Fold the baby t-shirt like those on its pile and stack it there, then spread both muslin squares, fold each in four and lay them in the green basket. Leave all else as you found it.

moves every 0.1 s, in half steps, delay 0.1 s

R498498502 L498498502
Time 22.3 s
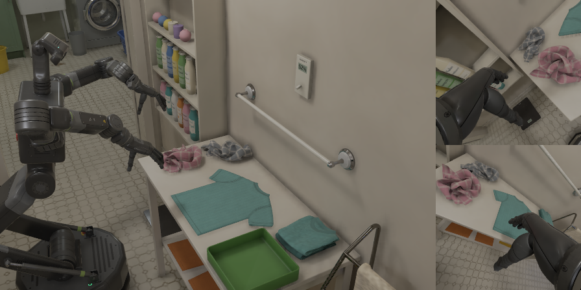C530 R427729611500600500595500530096t515488623i521606624m504606625r487607622l472604602e361644548 L419724721500600500405500470096t515512623i521394624m504394625r487393622l472396602e358694782

B500498500
B501492501
B503485503
B504477505
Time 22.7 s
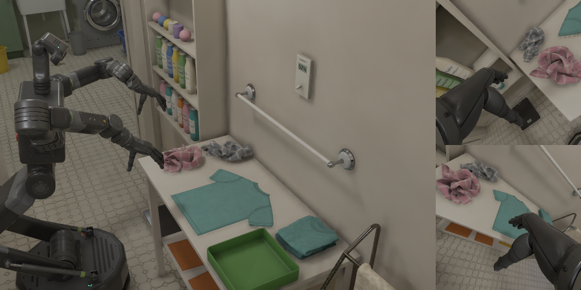C530 R428729610500600500595500530096t515488623i521606624m504606625r487607622l472604602e363644545 L420724719500600500405500470096t515512623i521394624m504394625r487393622l472396602e359694779

B505469506
B506462507
B507456507
B507450508
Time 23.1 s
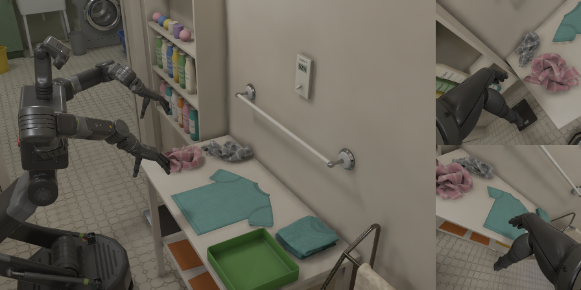C530 R435729599500600500595500532096t515488623i521606624m504606625r487607622l472604602e370644536 L425724709500600500405500468096t515512623i521394624m504394625r487393622l472396602e362694770

B508446510
B509443511
B510439511
B511436511
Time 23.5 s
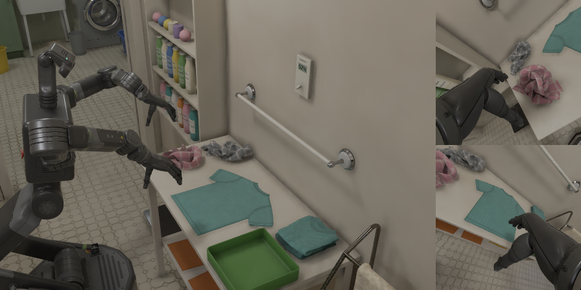C530 R448729581500600500594500535096t515488623i521606624m504606625r487607622l472604602e384644517 L435724690500600500406500465096t515512623i521394624m504394625r487393622l472396602e369694750

B511435512
B510434512
B510434512
B510436511
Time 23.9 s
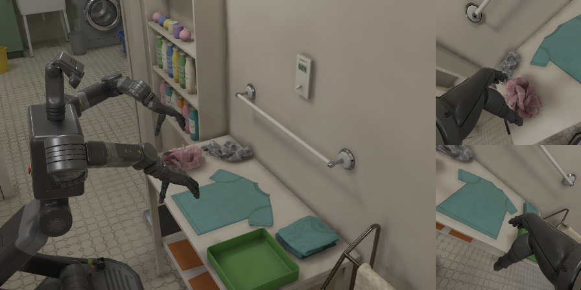C530 R466729557500600500592500538096t515488623i521606624m504606625r487607622l472604602e407644488 L448724666500600500408500462096t515512623i521394624m504394625r487393622l472396602e382694721

B510438511
B509441511
B509446510
B508450509
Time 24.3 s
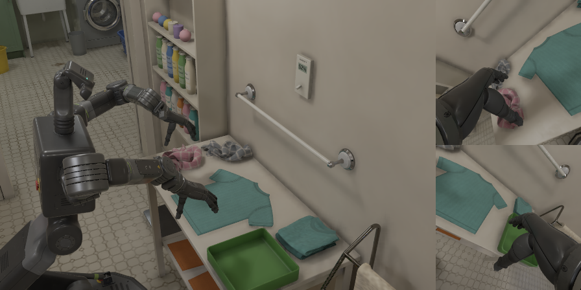C530 R479729540500600500591500541096t515488623i521606624m504606625r487607622l472604602e420644472 L459724648500600500409500459096t515512623i521394624m504394625r487393622l472396602e389694704

B507455508
B506461507
B505468506
B504475505
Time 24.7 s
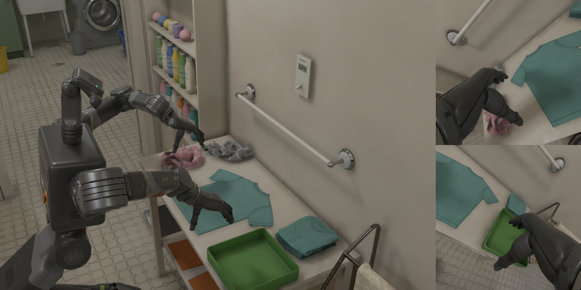C530 R491729527500600500590500543096t515488623i521606624m504606625r487607622l472604602e434644456 L467724635500600500410500457096t515512623i521394624m504394625r487393622l472396602e397694688

B503483503
B502490502
hold
hold
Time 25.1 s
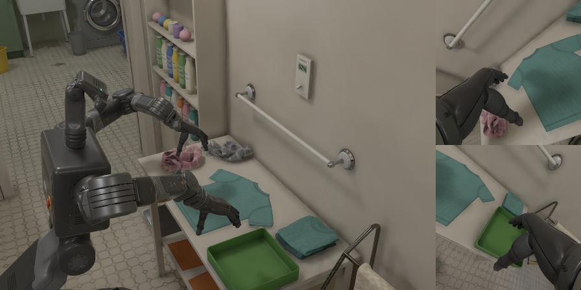C530 R495729523500600500590500544096t515488623i521606624m504606625r487607622l472604602e440644450 L471724630500600500410500456096t515512623i521394624m504394625r487393622l472396602e400694681

hold
hold
hold
Rt500501500r500498500l500498501 L507508508500514500500t500499500r500503500l500502501
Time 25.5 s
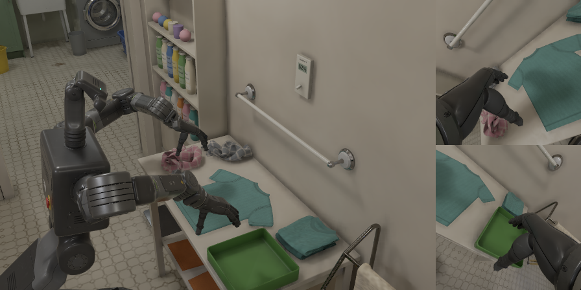C530 R494729523500600500590500544096t515488623i521606624m504606625r487607622l472604602e440644450 L470724631500600500410500456096t515512623i521394624m504394625r487393622l472396602e401694681

Rt500506502i500497501m500498500r500495500l500497502 L513518517500526500500t500494502i500503501m500502500r500505500l500503502
Rt500501501i500498501r500498500l500499500 L514522521500532500500t500499501i500502501r500502500l500501500
Rt500505501i500496501m500495500r500495500l500499501 L516522520500534498500t500495501i500504501m500505500r500505500l500501501
Ri500495500m500495500l500497502 L517522518498534498500i500505500m500505500r500504500l500503502
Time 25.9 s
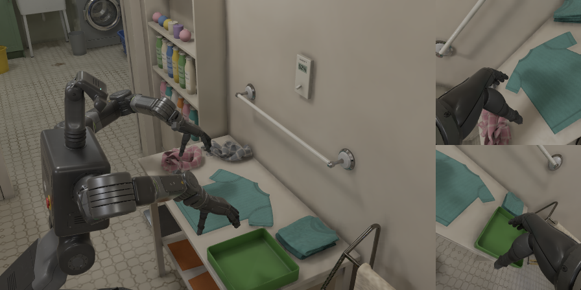C530 R495729523500600500590500544096t515490624i521603625m504604625r488603622l472601604e440644450 L473728634500600500404500473096t515510624i521397625m504396625r488397622l472399604e397696683

Rt500505501i500497500m500495500r500495500l500496502 L517522518498532500500t500495501i500503500m500505500r500505500l500504502
Rt500503500i500501499m500495500r500496500 L517522518500532500500t500497500i500499499m500505500r500503500
Ri500501498m500495500r500495500l500497502 L516522520500534498500i500499498m500505500r500505500l500503502
Ri500498498m500495500 L517522518500534498500i500502498m500505500
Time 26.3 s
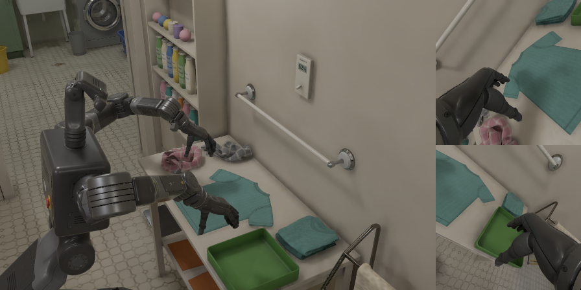C530 R495729523500600500590500544084t515497625i521596627m504597625r488596622l472596607e440644450 L478734638500600500400500500084t515503625i521404627m504403625r488404622l472404607e392701685

Rt500502499i500495498m500495500r500495500l500497501 L517522518500532500500t500498499i500505498m500505500r500505500l500503501
Rt500504500i500499499m500495500 L517522518500532500500t500496500i500501499m500504500
Rt500505500i500496500m500495500r500495500l500496502 L517522518500534500500t500495500i500504500m500505500r500505500l500504502
Rt500505500m500496500 L516520520500534498500t500495500m500504500e500506500
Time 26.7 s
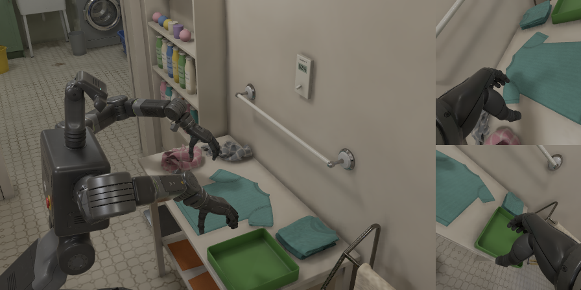C530 R495729523500600500590500544077t515500624i521592625m504591625r488591622l472593608e440644450 L481738641500600500402500520077t515500624i521408625m504408625r488409622l472407608e391703685

Rt500505500i500495500m500495500r500496500l500495501 L517522518500534498500t500495500i500505500m500505500r500505500l500505501
Rt500505500i500496500r500497500 L515522517500534500500t500495500i500504500
Rt500505500i500495500m500495500r500495500l500496500 L515522517500534500500t500495500i500505500m500505500r500505500l500504500
Rt500504500 L517520518500532498500t500496500r500503500
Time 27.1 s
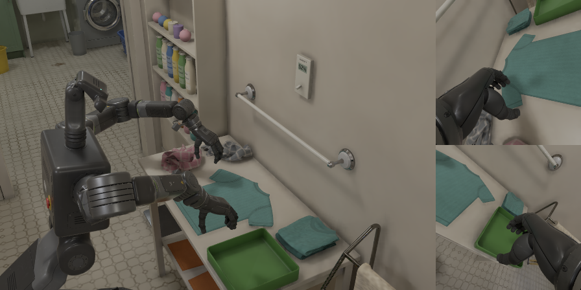C530 R495729523500600500590500544065t515506624i521586625m504586625r488586622l472587609e440644450 L485743645499600500410500544065t515494624i521414625m504414625r488414622l472413609e392705684

Rt500504500i500495500m500495500r500495500l500496500 L517522518500532498500t500496500i500505500m500505500r500505500l500504500
Rt500504500 L517522518500534500500t500496500r500503500
Rt500504500i500495500m500495500r500495500l500496500 L517522518500534500500t500496500i500505500m500505500r500505500l500505500
Rt500504500l500497500 L515522517500534500500t500496500l500503500
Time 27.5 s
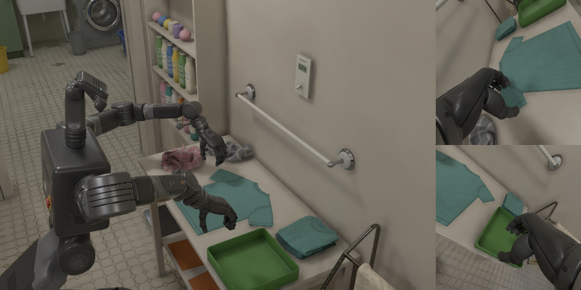C530 R495729523500600500590500544055t515511624i521581625m504580625r488581622l472583609e440644450 L489748649500600500423500564055t515489624i521419625m504419625r488419622l472417609e396708682

Rt500504500i500495500m500495500r500495500l500495500 L515522517500534500500t500496500i500505500m500505500r500505500l500505500
Rt500504500 L517520518500534500500t500496500l500503500
Rt500504500i500495500m500495500r500495500l500495500 L519520518502534498500t500496500i500505500m500505500r500505500l500505500
Rt500504500m500497500r500497500 L517522518502534498500t500496500l500503500
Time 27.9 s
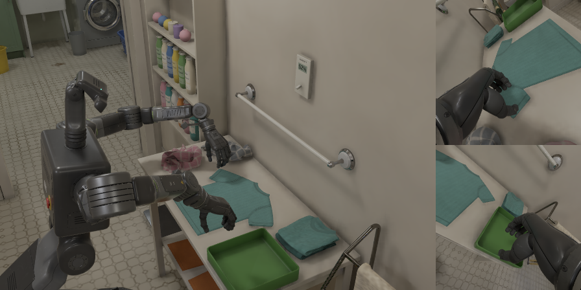C530 R495729523500600500590500544045t515516624i521575625m504575625r488576622l472577609e440644450 L493753652500600499441500581045t515484624i521425625m504425625r488424622l472422609e403711678

Rt500505500 L515520515500530500500t500495500
Ri500498500m500499500 L510512510500520500500i500502500
Rt500508498i500495499m500497499 L503502505t500491498i500505499m500503499
Rt500501500i501500500m499500500 Lt500499500i500501500m500501500
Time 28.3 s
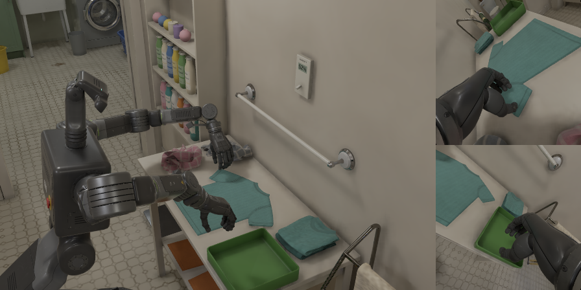C530 R495729523500600500590500544036t515521624i521571625m504572625r488573622l472575609e440644450 L496757655500600500456500590036t515479624i521428625m504428625r488427622l472425609e412712672

Rm500501500 Li501498500m500499500
hold
Ri500501500
hold
R496496501 L496496501
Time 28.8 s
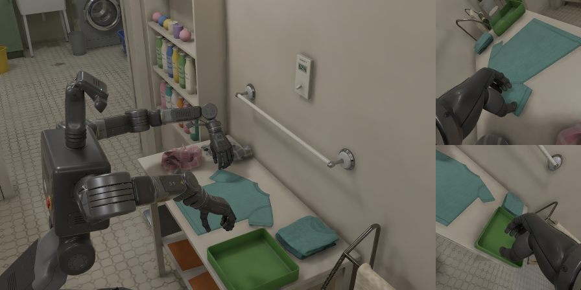C530 R495729523500600500590500544036t515521624i521572625m504572625r488573622l472575609e440644450 L496757655500600500456500590036t515478624i521428625m504427625r488427622l472425609e412712672

hold
hold
L498498500
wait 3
R498498498
R501498496502502500500e500514488
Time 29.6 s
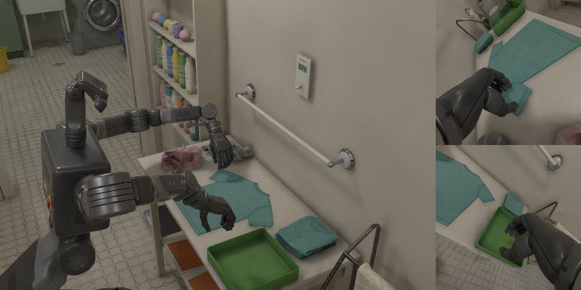C530 R494729523500600500590500544036t515521624i521572625m504572625r488573622l472575609e439644450 L495757655500600500456500590036t515478624i521428625m504427625r488427622l472425609e412711672

R503498495504502499500e501528478
R506498491506502499500e500538469
R506500491508502500500e499548465
R506504493510502502500e502560462
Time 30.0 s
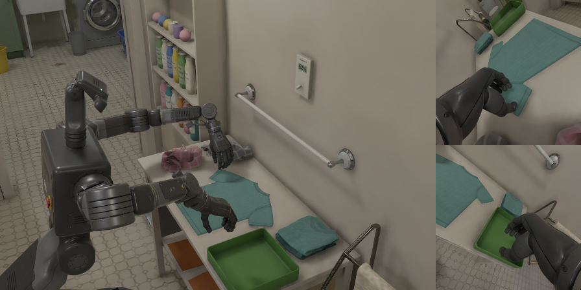C530 R496729522500600505590498543036t515521624i521572625m504572625r488573622l472575609e439651444 L495756655500600500456500590036t515478624i521428625m504427625r488427622l472425609e412711672

R507508497512502502500e506574460
R505510503511498504500e512584464
R503514513513494505500e517590469
R499518524513492505500e525602477
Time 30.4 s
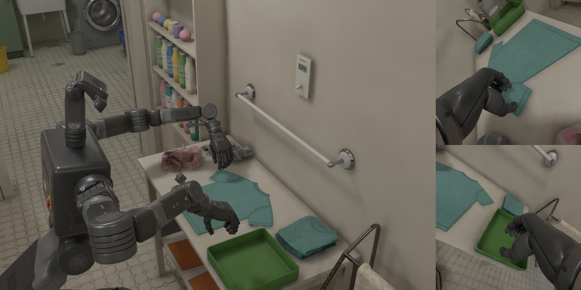C530 R497731522497599512590497543036t515521624i521572625m504572625r488573622l472575609e440663438 L495757655500600500456500590036t515478624i521428625m504427625r488427622l472425609e412711672

R497520536511488504500e535608487
R492520549511482506500e545612499
R489518563511476506500
R484514576509470504500e562600527
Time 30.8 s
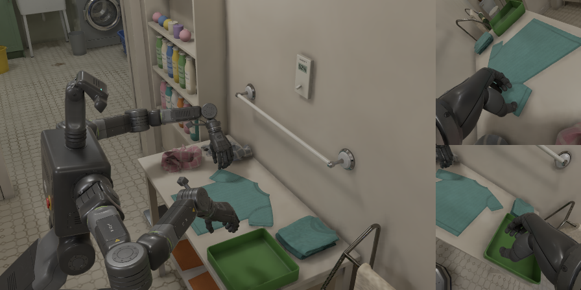C530 R496736531491598520585497552036t515521624i521572625m504572625r488573622l472575609e447685435 L495756655500600500456500590036t515478624i521428625m504427625r488427622l472425609e412711672

R476510585506466501500e568594545
R471500592504462499500e572582556
R466498595500460498500e577570571
R460492596499456496500e577554581
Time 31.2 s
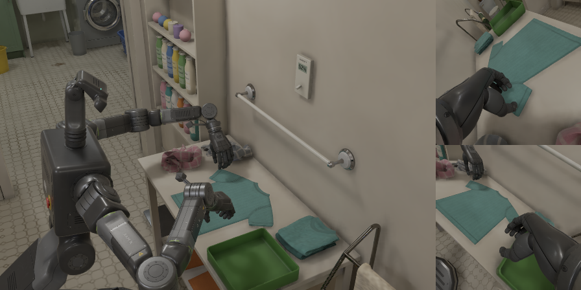C530 R491738549485596521570495571036t515521624i521572625m504572625r488573622l472575609e460704444 L495757655500600500456500590036t515478624i521428625m504427625r488427622l472425609e412711672

R456488595498456491500e574536587
R453486586496456489500e568522588
R451484578493458486500e561510588
R453482570491460484500e555500589
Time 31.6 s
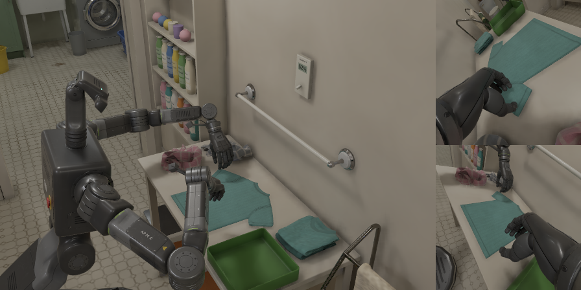C530 R483736567485598513544495590036t515521624i521572625m504572625r488573622l472575609e476713461 L495757655500600500456500590036t515478624i521428625m504427625r488427622l472425609e412711672

R454482562491462484500e546492583
R459486551493466486500e536490571
R463488539493472486500e528486561
R469490530494478489500e522488552
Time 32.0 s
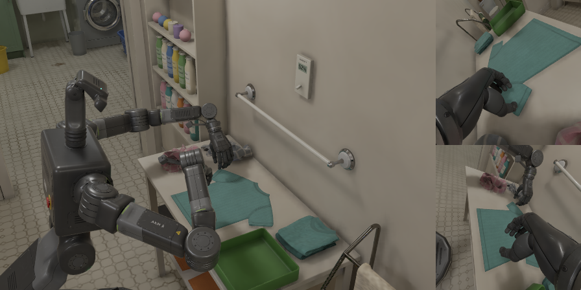C530 R474733579494600504518497598036t515521624i521572625m504572625r488573622l472575609e485711478 L495757655500600500456500590036t515478624i521428625m504427625r488427622l472425609e411711672

R477490522494484491500e516488540
R485494513497488493500e509492526
R491496506499494496500
R496498501
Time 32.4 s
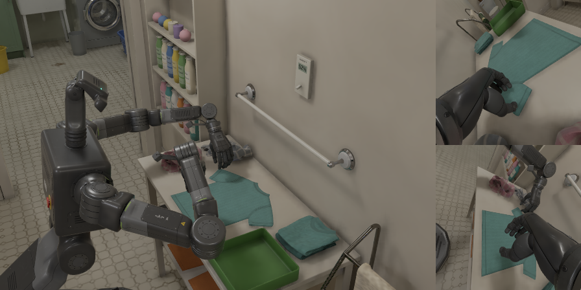C530 R470732583500600500507500600036t515521624i521572625m504572625r488573622l472575609e489709487 L495757655500600500456500590036t515478624i521428625m504427625r488427622l472425609e411711672

R498496500500500500500
hold
hold
R488514518500492500500r500499500 L500500500
R480530539500482500500t500501500l500499500 L502502502
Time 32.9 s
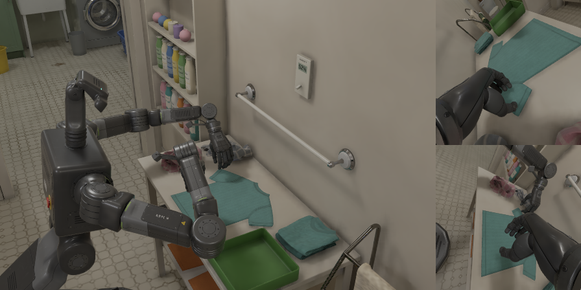C530 R470732583500600500506500600036t515521624i521572625m504572625r488573622l472575609e489709488 L495757655500600500456500590036t515478624i521428625m504427625r488427622l472425609e411711672

R475538550500478500500i500499500m500499500 L503504505
R476536548500478500500t500501500r500499500 L503502505
R474534548500478500500t500504499i500498500 L503500505
R474536546502478500500t500501500m500499500r500499500l500499500 L504500503
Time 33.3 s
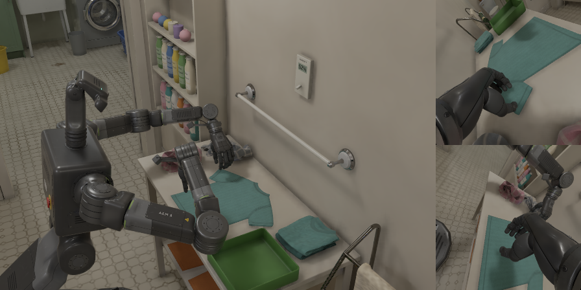C530 R465740593500600499491501600034t515522624i521571625m504572625r488572622l472574609e490713497 L496758656500600500456500590036t515478624i521428625m504427625r488427622l472425609e412711671

R476536546502480500500t500503500 L504502503
R476536546502480500500t500500501m500499500r500499500 L504504503
R476534548500478498500t500503500i500498500 L504502503
R476536548500478498500t500499500i500499500m500499500r500499500l501499500 L504502503
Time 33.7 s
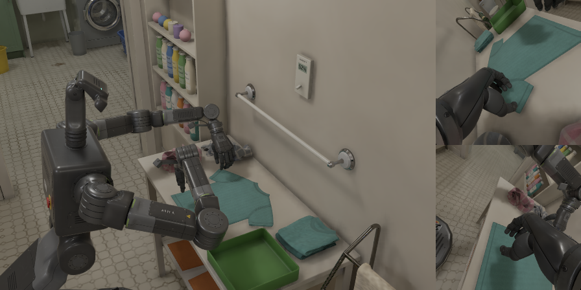C530 R460748604499600500476500597031t515525625i521570625m504571625r488571622l472573609e490718507 L497759657500600500456500590036t515478624i521428625m504427625r488427622l472425609e414711670

R476536548500478500500t500499500 L503502505
R477534544502480500500 L504502503
R481532531502486500500 L504502503
R488530518502490500500 L504502503
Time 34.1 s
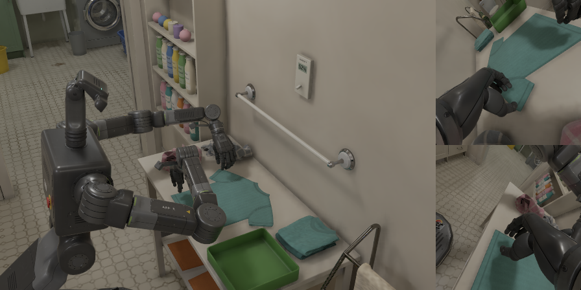C530 R455756614500600500460500592030t515524625i521569625m504570625r488570622l473572609e487723519 L499760659500600500456500590036t515478624i521428625m504427625r488427622l472425609e416711668

R491528512500492500500 L504502503
R492526511500494500500 L504502501
R494522507500496500500 L502510500
R500518502 L498518500
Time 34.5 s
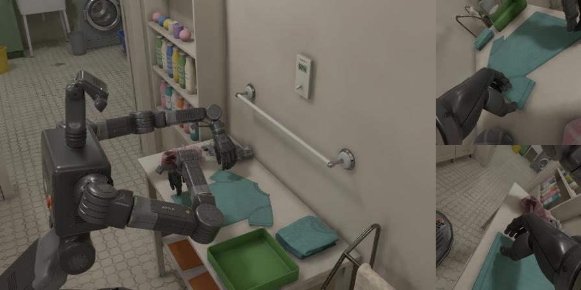C530 R454762616500600500456500590030t515524625i521569625m504570625r488570622l473572609e486726521 L500761659500600500456500590036t515478624i521428625m504427625r488427622l472425609e417711667

R500518498e498504498 L498524498
R498516498 L498522498
R498512498 L498514498
R498508498 L498508500
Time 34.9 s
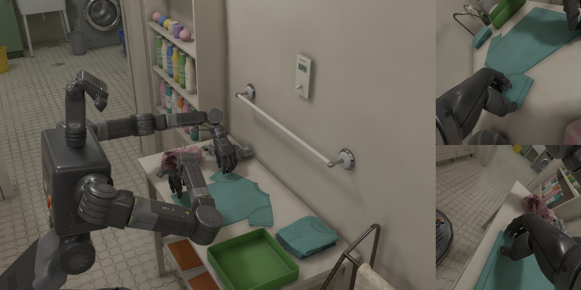C530 R454766617500600500456500590030t515524625i521569625m504570625r488570622l473572609e485727521 L500766659500600500456500590036t515478624i521428625m504427625r488427622l472425609e417714666

R498506498 L498506498
R500506498 L498506498
hold
L498498498
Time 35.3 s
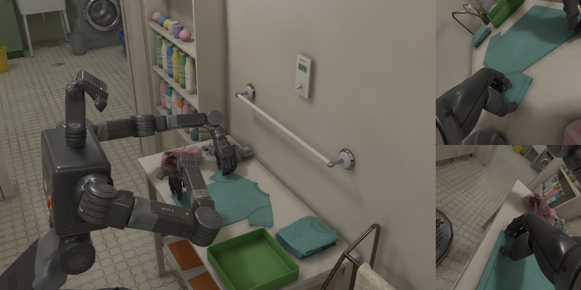C530 R454768617500600500456500590030t515524625i521569625m504570625r488570622l473572609e485728521 L500768660500600500456500590036t515478624i521428625m504427625r488427622l472425609e418714666

hold
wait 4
L499496496
hold
hold
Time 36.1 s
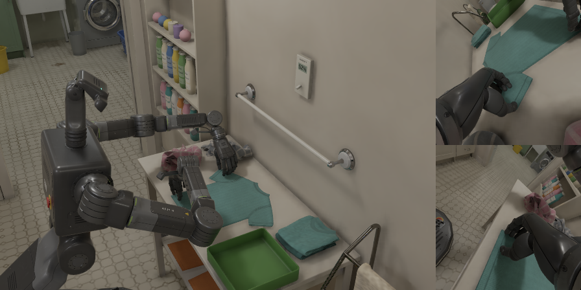C530 R454767617500600500456500590030t515524625i521569625m504570625r488570622l473572609e485728521 L500768659500600500456500590036t515478624i521428625m504427625r488427622l472425609e418714666

R498498498
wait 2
R498500498 L496498499
R498502498500500498500 L496500499
R498504498 L496502499
L498502498500500498500
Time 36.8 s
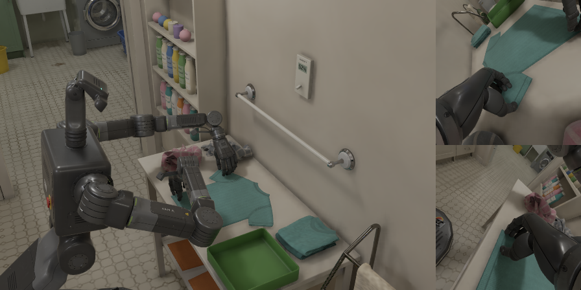C530 R454768616500600500456500590030t515524625i521569625m504570625r488570622l473572609e485728521 L499768659500600500456500590036t515478624i521428625m504427625r488427622l472425609e417715666

hold
R500500498
hold
Lt499500500
R498498498
R498500498502500500500 L498502498
R498504498 L498504498500500502500
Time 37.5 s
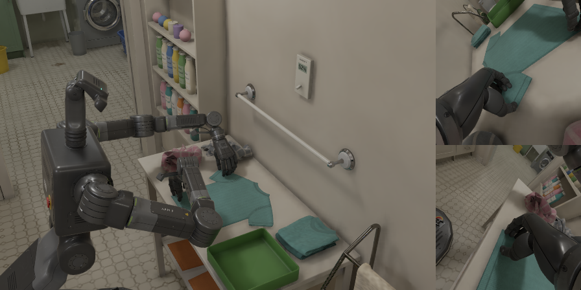C530 R454768616500600500456500590030t515524625i521569625m504570625r488570622l473572609e485729521 L499768659501600500456500590036t515478624i521428625m504427625r488427622l472425609e417715666

Rt499500500 L498506498
R500504498 Lt500501500i499500500
hold
hold
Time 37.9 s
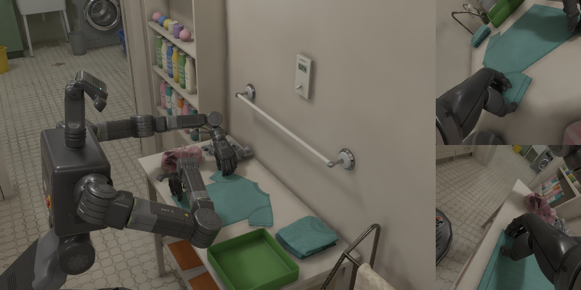C530 R454769616500600501456500590030t515525624i521569625m504570625r488570622l473572609e484729520 L499768659500600500456500590036t515479624i521428625m504428625r488427622l472425609e418715665

R500502498t500505500i500495500m500496500r500495500l500495500 L498504498t500495500i500504500m500504500r500505500l500505500
R500500498 L500502498
R503500496500500502500t500505500i500495500m500496500r500495500l500495500 L501500496i500504500m500504500r500505500l500505500
R503500495t500505500i500495500m500496500r500495500l500495500 L502500492t500495500i500504500m500504500r500505500l500505500
R502500492500500500500t500505500i500495500m500496500r500495500l500495500 L502502490i500504500m500504500r500505500l500505500
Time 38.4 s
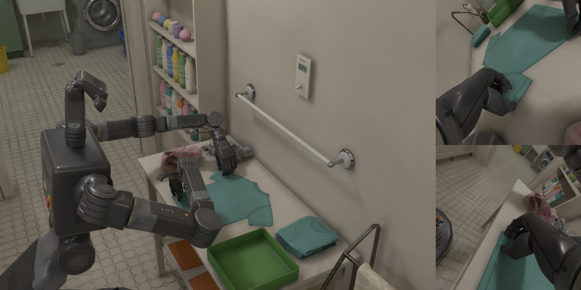C530 R454768616500600500456500590022t515528625i521564625m504566625r488565622l473567609e485729520 L500768659500600500456500590029t515476624i521432625m504431625r488432622l472430609e418715665

R502500492t500504500i500495500m500496500r500495500l500495500 L502502490t500495500i500504500m500504500r500505500l500505500
R502500492t500505500i500495500m500496500r500495500l500495500 L500502490t500495500i500504500m500504500r500505500l500505500e504494499
R502500492t500505500i500495500m500495500r500495500l500495500 L500502490t500495500i500504501m500504501r500505500l501505500e504494499
R502500492t500505500i500494500m500495500r500495500l500495500 L502502490t500495500i500504501m500504501r500505500l501505500e505500497
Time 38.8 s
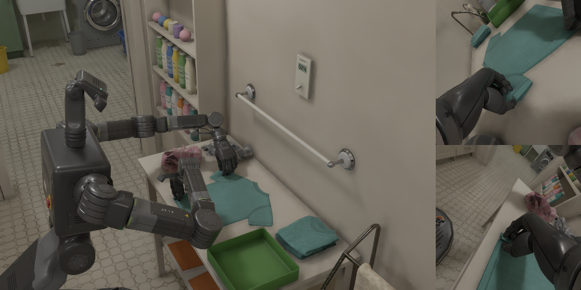C530 R455768615500600500456500590011t515534624i521558626m504561625r488559622l472561609e485729519 L500768658500600500456500590020t515471625i521437625m504437625r488439622l472436609e418714665

R502500492t500505500i500494500m500495500r500495500l500495500 L502502490t500495500i500505500m500505500r500505500l500505500
R501500494t500505500i500494499m500495500r500495500l500495500 L502502490t500494500i500506500m500505500r500505500l500505500
Rt500506500i500492498m500495500r500495500l500495500 L502502490t500494500i500506500m500505500r500505500l500505500
Rt500507499m500495500r500495500l500495500 Lt500494500i500506500m500505500r500505500l500505500
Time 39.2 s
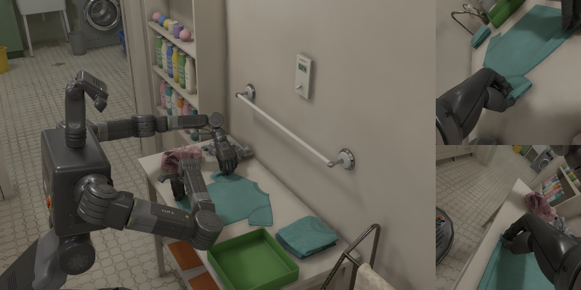C530 R456768614500600500456500590001t515538625i522554626m504555626r488553622l472554609e485729518 L501768656500600500456500590008t515466625i521443626m504443625r488445622l472443609e419714665

Rt500503499i499497499m500494499r500496500 Lt500494500i500506499m500505500r500505500l500505500
Rm500493499 Lt501493500i500507499m500505500r500505500l500505500
Rt501511497i499493498m500497498 Lm500506499
Rt502524491i498487495m500495496 Lt501494498i500504499m500502499
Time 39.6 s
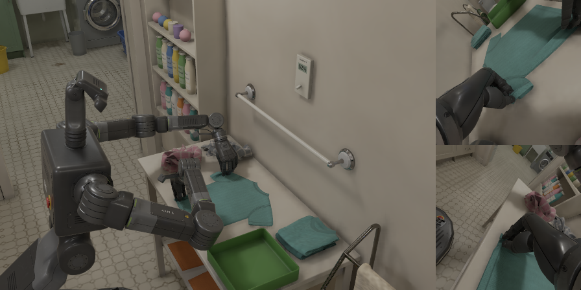C530 R455768614500600500456500590000t515537626i521551626m504551627r488547622l472549609e485729518 L501768656500600500456500590000t515462626i521448626m504449626r488452622l472450609e419714664

Rt504535484i498482492m501492495 Lt502481493i499510496m500504497
Rt504536483i498480491m501491495 Lt503470487i498516493m500507496
Lt504463483i497520491m501509496
hold
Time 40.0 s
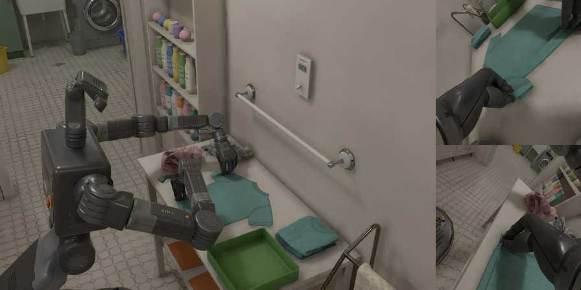C530 R456768614500600500456500590000t514539625i520552626m504552626r488547622l472549609e485729518 L501768656500600500456500590000t515461625i521448626m504450625r488453622l472451609e419714664

Rt505535483
Lt504465483
Lm499509495
R498496498 L497490495502500502500
R501488496504500503500 L499470494505500503500
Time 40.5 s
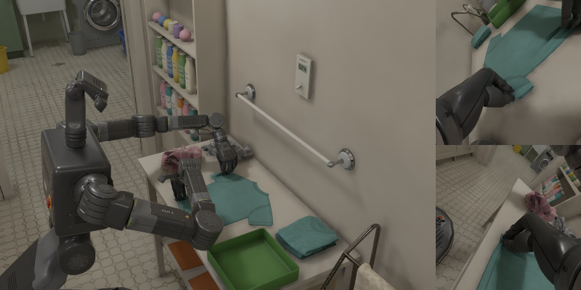C530 R456768614500600500456500590000t514540625i521552626m504552626r488547622l472549609e485729518 L501768656500600500456500590000t515460625i522448626m505450626r488453622l472451609e419714664

R501482494507500504500 L502454490507500504500
R502482492507500504500 L503450484507500504500
R500484492507500504500 L506454479505500503500
R502484492507500504500 L512456474506500501500
